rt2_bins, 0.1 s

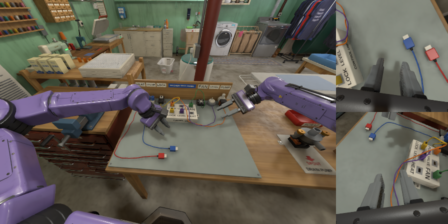R 563 -177 149, -16 77 -62, 82 46 35, 33. L 453 86 101, 9 -45 -89, -83 45 -32, 33. Base. Camera 132 14 524, 72 12 -69, 17 -99 0

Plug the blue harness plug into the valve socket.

0 128 128 128 128 128 128 166 121 128 123 112 142 142 166 128 128 128
